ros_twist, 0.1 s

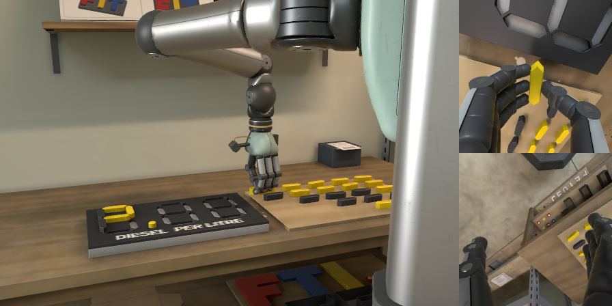R 396 -144 277, 0 0 -100, 0 100 0, 126, tips 0 -75 145, 23 74 147, 0 74 147, -23 74 147. L 408 393 76, 0 1 -100, 67 75 0, 12, tips 0 15 144, 23 -14 146, 0 -14 146, -23 -14 146. Base. Camera -683 144 425, 93 28 -23, 29 -96 -1

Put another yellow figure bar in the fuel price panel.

right_twist: {linear: {x: 0.000, y: 0.000, z: 0.000}, angular: {x: 0.00, y: 0.00, z: 0.00}}
right_gripper: {position: 0.126}
right_thumb: {thumb_x: 0.000, thumb_y: 0.000, thumb_z: 0.000}
right_index: {index_x: 0.000, index_y: 0.000, index_z: 0.000}
right_middle: {middle_x: 0.000, middle_y: 0.000, middle_z: 0.000}
right_ring: {ring_x: 0.000, ring_y: 0.000, ring_z: 0.000}
left_twist: {linear: {x: -0.111, y: 0.127, z: 0.001}, angular: {x: 0.00, y: 0.00, z: 0.77}}
left_gripper: {position: 0.000}
left_thumb: {thumb_x: 0.000, thumb_y: 0.000, thumb_z: 0.000}
left_index: {index_x: 0.000, index_y: 0.000, index_z: 0.000}
left_middle: {middle_x: 0.000, middle_y: 0.000, middle_z: 0.000}
left_ring: {ring_x: 0.000, ring_y: 0.000, ring_z: 0.000}
cmd_vel: {linear: {x: 0.000, y: 0.000}, angular: {z: 0.00}}
